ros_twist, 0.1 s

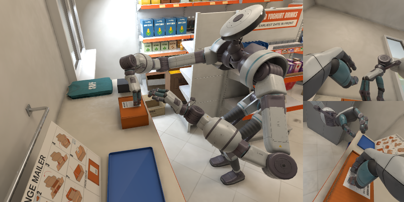R 798 -19 895, 0 -3 -100, 1 100 -3, 18, tips 22 38 153, 30 76 154, 6 78 154. L 717 110 992, 73 -68 -12, -42 -30 -86, 23, tips 21 -36 153, 30 -80 155, 6 -80 154. Base. Camera 916 1000 1509, -18 -84 -52, -97 23 -3

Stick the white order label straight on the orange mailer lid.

right_twist: {linear: {x: 0.090, y: -0.002, z: -0.007}, angular: {x: 0.00, y: 0.00, z: 0.00}}
right_gripper: {position: 0.020}
right_thumb: {thumb_x: 0.000, thumb_y: 0.000, thumb_z: 0.000}
right_index: {index_x: 0.000, index_y: 0.000, index_z: 0.000}
right_middle: {middle_x: 0.000, middle_y: 0.000, middle_z: 0.000}
left_twist: {linear: {x: 0.000, y: 0.000, z: 0.000}, angular: {x: 0.00, y: 0.00, z: 0.00}}
left_gripper: {position: 0.023}
left_thumb: {thumb_x: 0.000, thumb_y: 0.000, thumb_z: 0.000}
left_index: {index_x: 0.000, index_y: 0.000, index_z: 0.000}
left_middle: {middle_x: 0.000, middle_y: 0.000, middle_z: 0.000}
cmd_vel: {linear: {x: 0.000, y: 0.000}, angular: {z: 0.00}}
